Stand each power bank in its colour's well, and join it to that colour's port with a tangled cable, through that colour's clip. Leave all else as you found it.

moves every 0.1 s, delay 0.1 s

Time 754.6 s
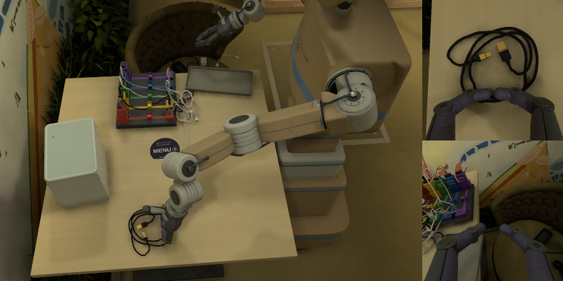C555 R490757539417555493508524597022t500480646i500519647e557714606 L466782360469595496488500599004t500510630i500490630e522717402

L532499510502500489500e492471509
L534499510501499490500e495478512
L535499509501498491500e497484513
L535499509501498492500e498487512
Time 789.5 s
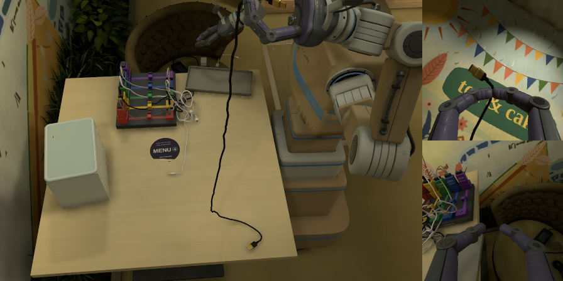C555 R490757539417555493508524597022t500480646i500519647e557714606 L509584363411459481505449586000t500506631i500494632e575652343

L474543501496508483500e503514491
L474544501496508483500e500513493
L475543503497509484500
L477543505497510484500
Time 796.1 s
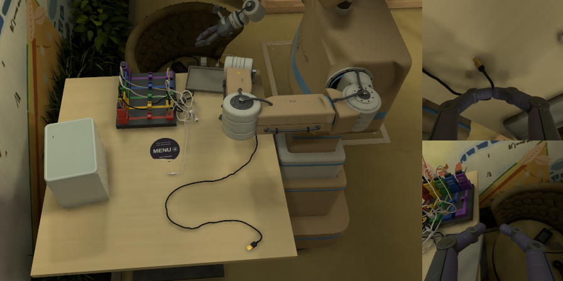C555 R490757539417555493508524597022t500480646i500519647e557714606 L523774460504598521419491559000t500506631i500494632e518690395

hold
L501499499
hold
hold
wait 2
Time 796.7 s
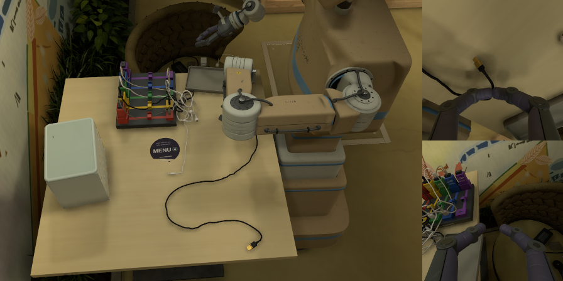C555 R490757539417555493508524597022t500480646i500519647e557714606 L523774460504598521419491559000t500506631i500494632e518690395

hold
hold
hold
hold
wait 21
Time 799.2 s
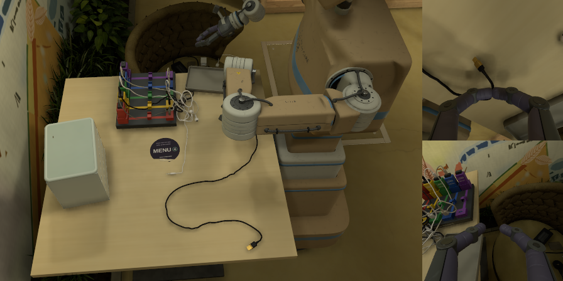C555 R490757539417555493508524597022t500480646i500519647e557714606 L523774460504598521419491559000t500506631i500494632e518690395

hold
hold
hold
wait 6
L499501498497501501500
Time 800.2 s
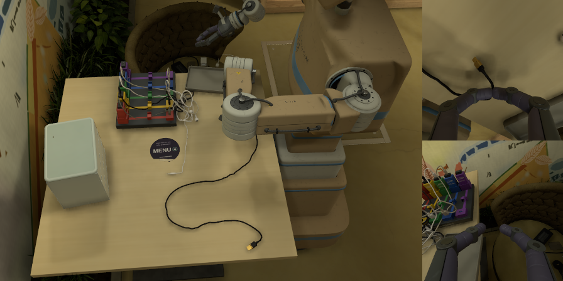C555 R490757539417555493508524597022t500480646i500519647e557714606 L523774460504598521419491559000t500506631i500494632e518690395

L496503496494501502500
L493506495491501502500
L493508494489502502500e499491528
L494509494489502502500e500490528
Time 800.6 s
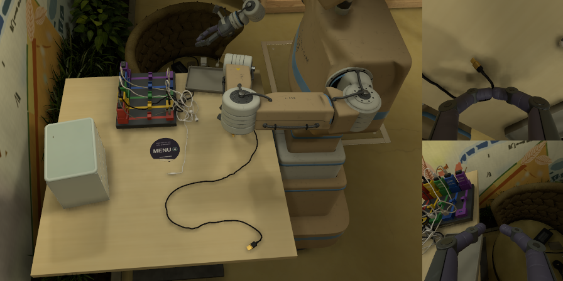C555 R490757539417555493508524597022t500480646i500519647e557714606 L521776459503599513420495560000t500506631i500494632e518689400

L495508495492501502500e501494522
L497506496496501502500
L500504498
L501502499500500500500
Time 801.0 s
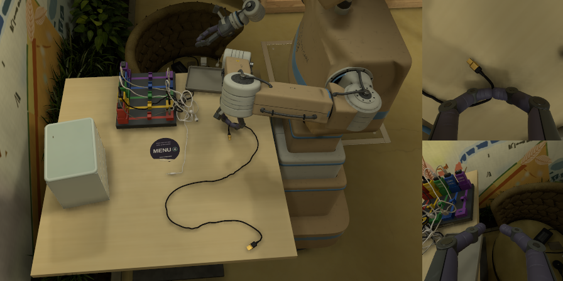C555 R490757539417555493508524597022t500480646i500519647e557715606 L518780457500600501422500562000t500506631i500494632e518686409

hold
hold
hold
hold
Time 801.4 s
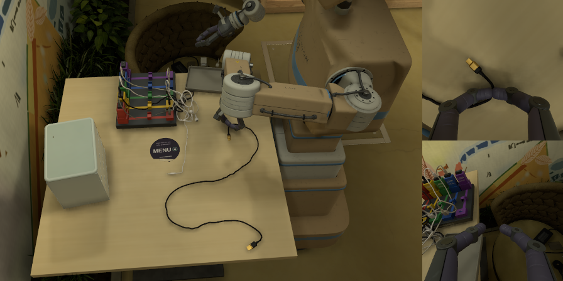C555 R490757539417555493508524597022t500480646i500519647e557715606 L518781456500600500422500562000t500506631i500494632e518686409

hold
hold
Lt500479480i500532468
Lt500490489i500519483
Lt500506497i500498495
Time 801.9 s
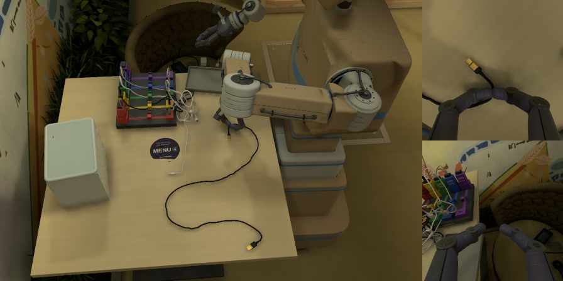C555 R490757539417555493508524597022t500480646i500519647e557714606 L518781457500600500422500563000t500506631i500494632e518686409

Lt500513499i500487499
Lt500513500i500485500
hold
Lt500503501i500495501
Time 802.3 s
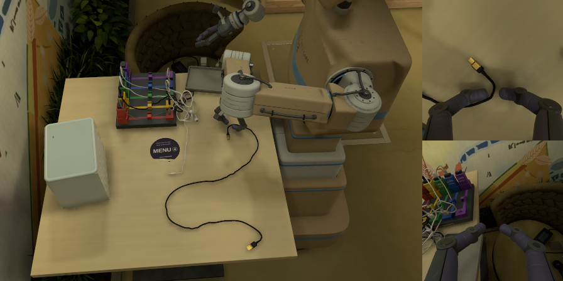C555 R490757539417555493508524597022t500480646i500519647e557714606 L518781457500600500422500563019t500519630i500483630e518686409

Li500499501
Lt500499500
Lt500499500i500501500
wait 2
L502497499
L502495499
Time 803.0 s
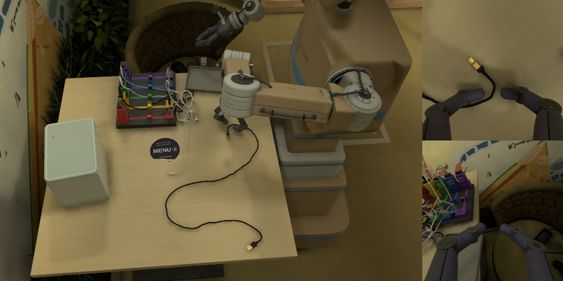C555 R490757539417555493508524597022t500480646i500519647e557714606 L518781457500600500422500563022t500520630i500481631e518686409

L501490499
L501484498
L502478496e502482497
L502474495e504473496
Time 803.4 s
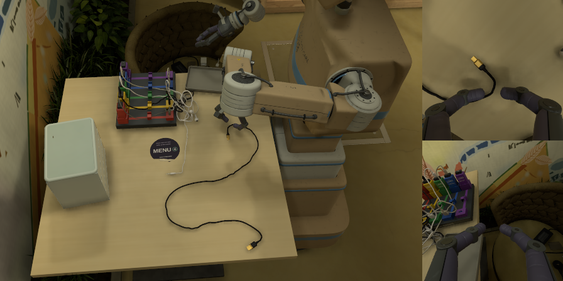C555 R490757539417555493508524597022t500480646i500519647e557715606 L518777456500600500422500563022t500520630i500481631e518684408

L502475494e505475496
L501480495
L501487497
L501494498
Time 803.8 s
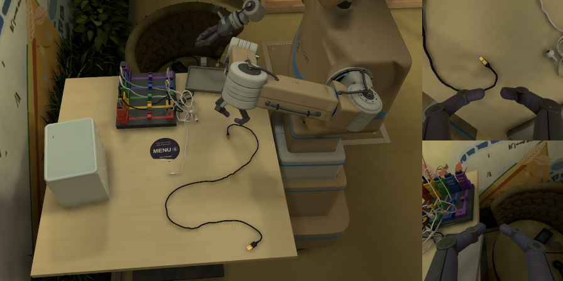C555 R490757539417555493508524597022t500480646i500519647e557714606 L518768454500600500422499563022t500520630i500481631e520674406

hold
hold
hold
L499497499501504502500t500498499i500504499
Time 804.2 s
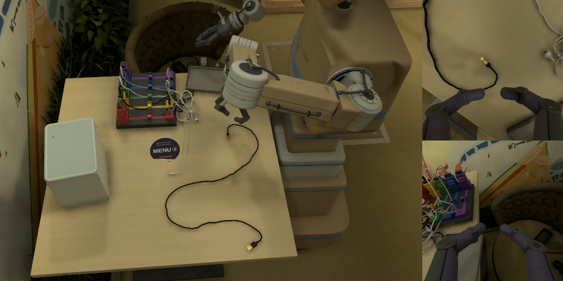C555 R490757539417555493508524597022t500480646i500519647e557714606 L518766454500600500422500562022t500520630i500481631e520673405

L495494500502510503500t500490494i500517491
L490490501504517506500t500496498i500507497
L486488501506523508500t500488494i500517490
L484486501506527510500t500501502i500500502
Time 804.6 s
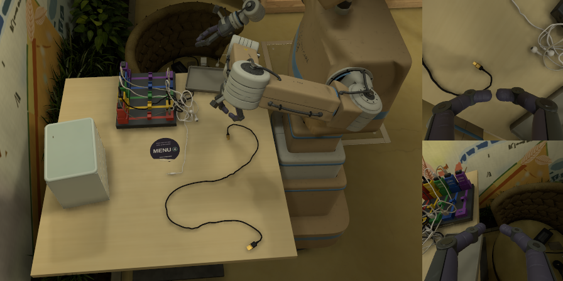C555 R490757539417555493508524597022t500480646i500519647e557714606 L515763455494600505436492576005t500513627i500491626e521671403

L482485501505529512500t500504504i500492506
L481486502505530513500
L482488502504529514500t500503502i500493504
L481492503503529515500i500497501
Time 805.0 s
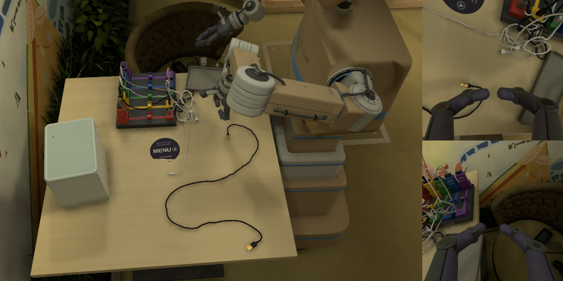C555 R490757539417555493508524597022t500480646i500519647e557714606 L506758457482597519476477595012t500515630i500487630e522668396

L480497504502529516500
L480501505501528517500e500506490
L479503506500527518500
L479504507499526519500
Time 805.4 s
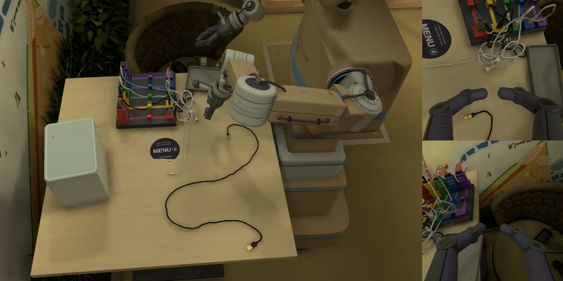C555 R490757539417555493508524597022t500480646i500519647e557715606 L496757459470590531524475594014t500516630i500485631e523669389

L479504506498526520500
L480504505497525520500
L482504505497522518500
L487503504498516514500
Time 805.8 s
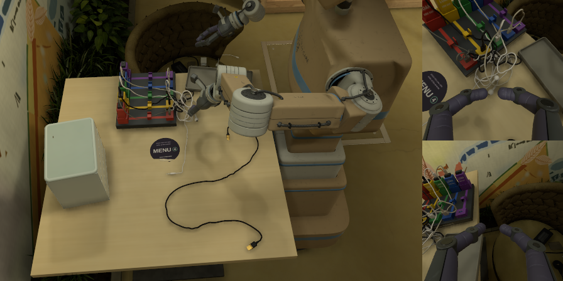C555 R490757539417555493508524597022t500480646i500519647e557715606 L487759463459581542562491578014t500516630i500485631e522674386

L492501502499510510500
L497500501500505505500
hold
hold
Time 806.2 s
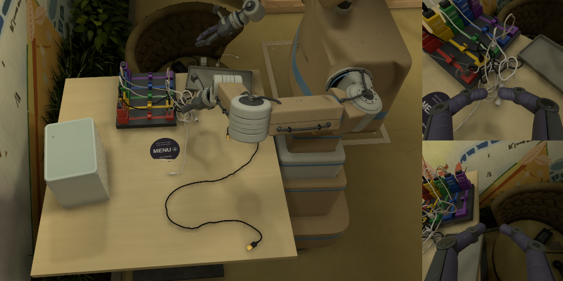C555 R490757539417555493508524597022t500480646i500519647e558715606 L483760464456577547572500569014t500516630i500485631e522677384

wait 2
L498502501498497497500
L494506503495493494500
L490509505493490492500
L488511505492488491500
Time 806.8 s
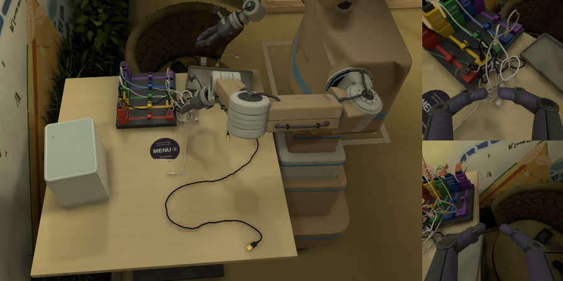C555 R490757539417555493508524597022t500480646i500519647e558715606 L482761465457579544570499571014t500516630i500485631e521677389

L489511505493489492500
L491511504494491494500
L494510502497495497500
L496508502499498499500
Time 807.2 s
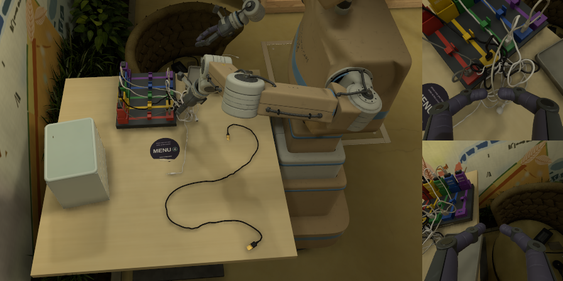C555 R490757540417555493508524597022t500480646i500519647e557715606 L477767467461588528558500581014t500516630i500485631e519678403

L497507501
L499505501
L500502500
hold
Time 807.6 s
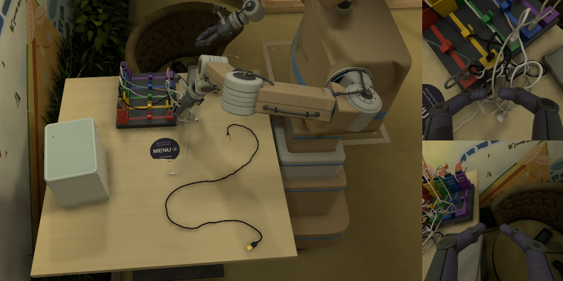C555 R490757539417555493508524597022t500480646i500519647e557715606 L475772468463589525555500583014t500516630i500485631e519681406

hold
hold
L503499499499495498500
L505499498498490496500
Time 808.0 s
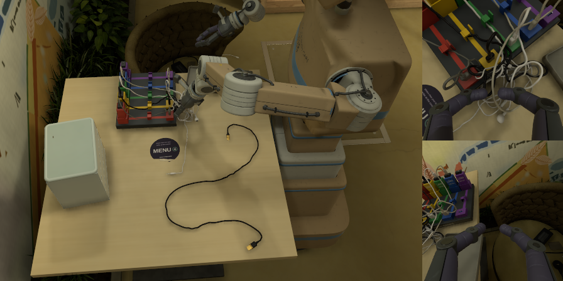C555 R490757539417555493508524597022t500480646i500519647e557715606 L475772468463589524554500584014t500516630i500485631e519681406

L507499498498487495500
L508499498498486495500
L508501498498488495500
L506502498498492496500
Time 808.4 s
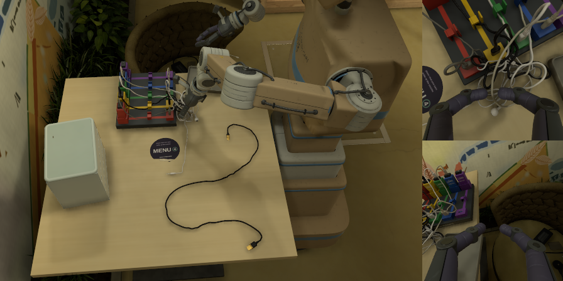C555 R490757539417555493508524597022t500480646i500519647e557715606 L478772467466593514537499593014t500516630i500485631e519681411

L503504498499496498500
L501504498
L501502499
hold
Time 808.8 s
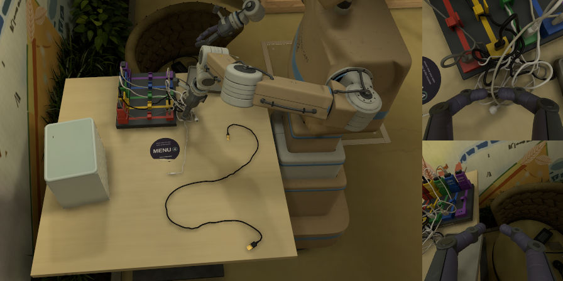C555 R490757539417555493508524597022t500480646i500519647e557715606 L479774467468594511532500595014t500516630i500485631e519683414

hold
Lt500494500i500505500
hold
Li500505500
Lt500497500i500505500
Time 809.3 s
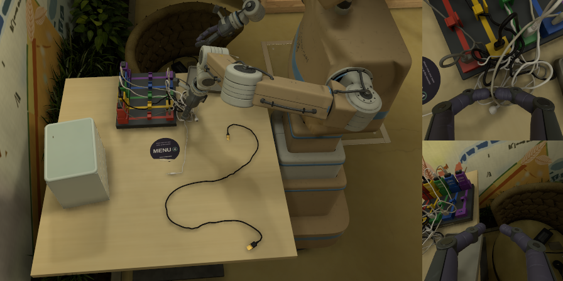C555 R490757539417555493508524597022t500480646i500519647e557715606 L479774467468594511532500595007t500511630i500488631e519683414

Lt500497500i500505500
L501499499t500497500i500506500
Lt500496500i500506499
Lt500495499i500507499
Lt500496497i500507496
